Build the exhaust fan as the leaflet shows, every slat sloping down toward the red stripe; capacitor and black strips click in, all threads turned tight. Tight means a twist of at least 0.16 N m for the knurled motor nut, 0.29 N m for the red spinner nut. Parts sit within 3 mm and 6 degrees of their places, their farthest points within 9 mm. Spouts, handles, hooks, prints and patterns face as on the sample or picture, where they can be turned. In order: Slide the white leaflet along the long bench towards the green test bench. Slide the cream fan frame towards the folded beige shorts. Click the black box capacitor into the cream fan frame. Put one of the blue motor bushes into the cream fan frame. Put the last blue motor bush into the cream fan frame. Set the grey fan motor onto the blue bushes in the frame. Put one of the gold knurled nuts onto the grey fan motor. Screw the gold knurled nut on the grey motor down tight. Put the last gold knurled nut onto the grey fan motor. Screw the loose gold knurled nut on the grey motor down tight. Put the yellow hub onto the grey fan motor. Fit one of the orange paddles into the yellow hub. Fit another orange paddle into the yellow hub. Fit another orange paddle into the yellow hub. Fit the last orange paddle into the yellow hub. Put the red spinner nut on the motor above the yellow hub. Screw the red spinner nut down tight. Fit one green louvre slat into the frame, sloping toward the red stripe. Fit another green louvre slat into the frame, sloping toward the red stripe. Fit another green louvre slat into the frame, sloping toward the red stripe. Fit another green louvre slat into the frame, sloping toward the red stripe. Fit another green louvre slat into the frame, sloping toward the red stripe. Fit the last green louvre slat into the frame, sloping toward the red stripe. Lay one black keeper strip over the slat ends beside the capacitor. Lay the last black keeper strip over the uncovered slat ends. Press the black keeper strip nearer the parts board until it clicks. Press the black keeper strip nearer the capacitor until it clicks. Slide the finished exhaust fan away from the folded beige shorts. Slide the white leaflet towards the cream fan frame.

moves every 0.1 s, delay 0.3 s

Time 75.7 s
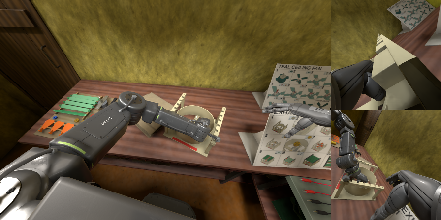C549 R595586307476595517454473585081t513490603i518589604m503590605r489590602l476588586e625560207 L555646337521597512461520410008t508474604i520456604m506452604r491464547l482465543e467579317 E514549

L499512498
L500513499t511458476i496516491m498516491
L500513499
L500514499
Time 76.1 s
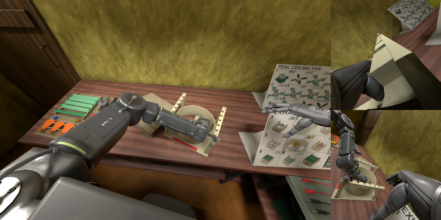C549 R595586307476595518454473585081t513490603i518589604m503590605r489590602l476588586e626561208 L556647338521597512461520410008t508475604i520456604m506453603r491464547l482465543e468580317 E514549

hold
hold
hold
L500499500
